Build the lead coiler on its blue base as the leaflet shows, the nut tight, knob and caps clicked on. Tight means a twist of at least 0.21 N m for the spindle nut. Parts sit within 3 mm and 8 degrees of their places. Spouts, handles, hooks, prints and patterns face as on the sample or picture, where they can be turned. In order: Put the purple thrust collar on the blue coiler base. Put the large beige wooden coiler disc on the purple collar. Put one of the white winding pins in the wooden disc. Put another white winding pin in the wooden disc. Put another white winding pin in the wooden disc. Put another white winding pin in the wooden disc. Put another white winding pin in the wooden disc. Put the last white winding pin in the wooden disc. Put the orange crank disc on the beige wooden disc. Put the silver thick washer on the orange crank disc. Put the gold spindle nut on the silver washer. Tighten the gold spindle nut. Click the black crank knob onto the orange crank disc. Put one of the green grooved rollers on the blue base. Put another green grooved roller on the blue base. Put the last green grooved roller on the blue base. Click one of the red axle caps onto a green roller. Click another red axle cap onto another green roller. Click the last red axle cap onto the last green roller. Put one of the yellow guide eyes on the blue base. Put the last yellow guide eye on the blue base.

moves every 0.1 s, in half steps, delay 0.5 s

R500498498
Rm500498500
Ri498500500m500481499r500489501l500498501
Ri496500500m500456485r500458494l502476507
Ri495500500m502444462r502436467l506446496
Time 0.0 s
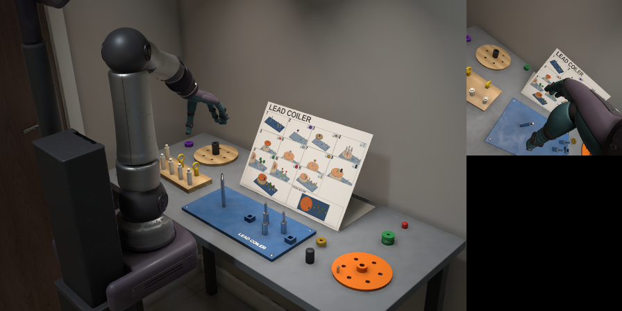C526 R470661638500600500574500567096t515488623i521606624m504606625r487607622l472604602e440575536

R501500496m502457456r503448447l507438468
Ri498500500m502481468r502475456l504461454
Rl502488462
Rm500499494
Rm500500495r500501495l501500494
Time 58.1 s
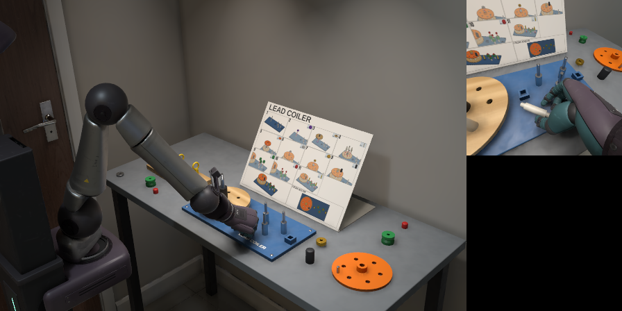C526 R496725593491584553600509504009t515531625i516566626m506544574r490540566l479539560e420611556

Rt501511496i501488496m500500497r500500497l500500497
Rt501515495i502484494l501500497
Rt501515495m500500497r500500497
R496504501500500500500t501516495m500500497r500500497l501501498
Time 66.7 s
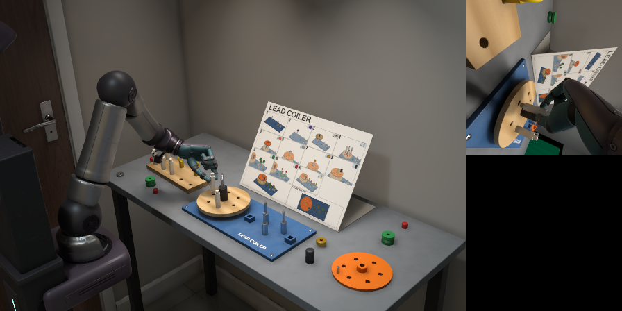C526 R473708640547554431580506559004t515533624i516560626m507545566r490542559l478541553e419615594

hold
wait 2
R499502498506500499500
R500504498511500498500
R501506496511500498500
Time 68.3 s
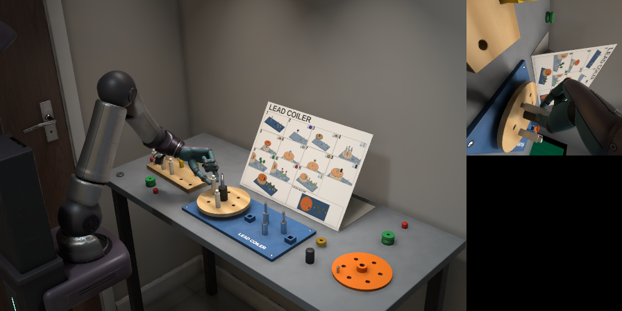C526 R474710640548557433581502559004t515533624i516560626m507545566r490542559l478541553e419615593

R500510498t502515496i502486495m500500498r500501498l500500499
R500514498t503516495i503484494
R501518496t503518494i503482493m500500498r500501498l500501498
R499516496
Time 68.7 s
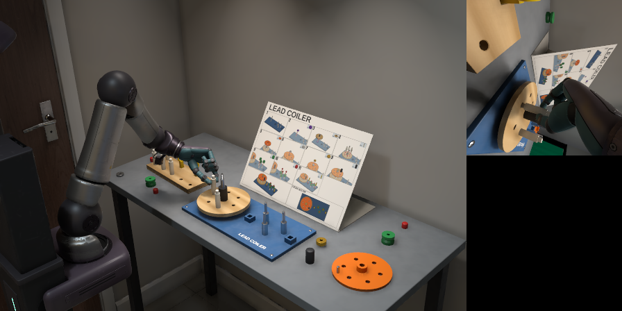C526 R474710640548557433581502559004t515533624i516560626m507545566r490542559l478541553e419615594

Rt505517494
hold
hold
hold
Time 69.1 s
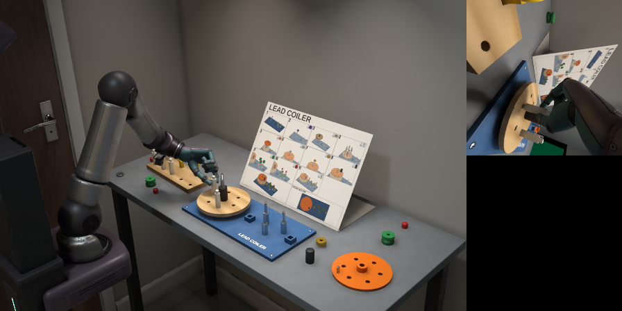C526 R474711640548557433581502559003t514534624i516559625m507545564r490543557l478541552e419616595

R501502496t502509497i501491497
R501500496t499500500i500499500
Rt500498500i500502500
R499498496t500496500i499504500
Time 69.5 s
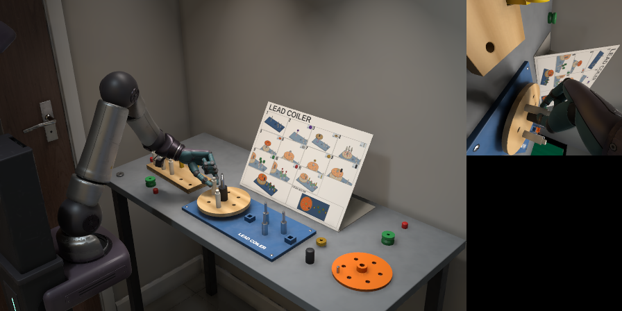C526 R474712640548557433580502559003t514534624i516559625m507545563r490543556l478542551e420616595

R499494496t501490500i499511499m500500502r500499502l500499501
R499490496t502490500m500499505r500500504l501498505
Rt501494500i500507500m500499504r500499504l500499503
Rm500499507r500497504l501498506
Ri501500500m499500506r500498504
Ri500499500m499500506r500498504
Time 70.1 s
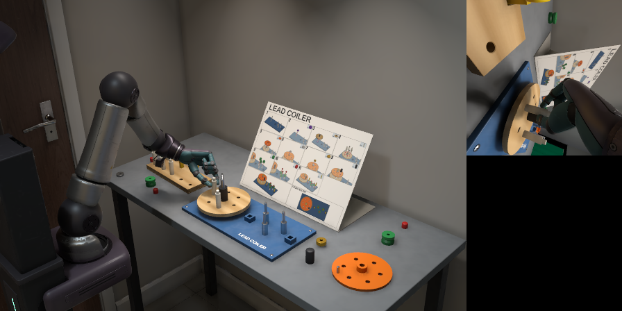C526 R474712640548557433581502559010t514530624i515564625m507545563r490543556l478542551e420616595

Rm500500502r500500502l500500502
Rm500500502r500500502
R500488498t500499500i500501500
R500470498r500500502
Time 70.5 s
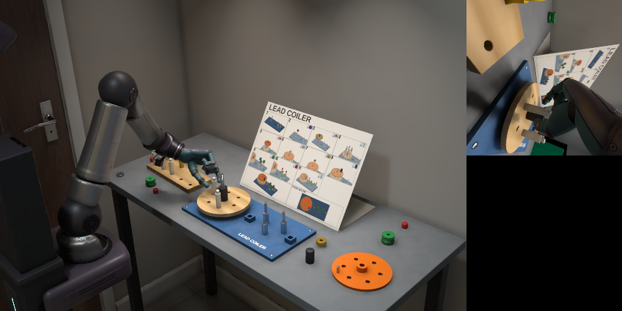C526 R474711640548557433581502559019t515523624i515571625m507543571r490540562l479539557e419615594

R500454498t500504500i500495500
R500444498504502501500i500495500
R500452498507510504500i500495500
R502466499514520509500t500503500i500495500
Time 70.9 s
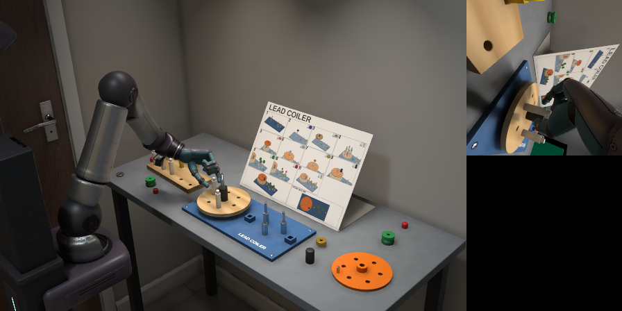C526 R474710640548557433581502559019t515523624i515571625m506543574r490540565l478539559e419615594

R505482497522530513500t500503500i500495500e509500490
R505492495525536514500i500495500e514504491
R505494495528538513500t500503500i500494500
R505494495530538511500t500503500i500495500
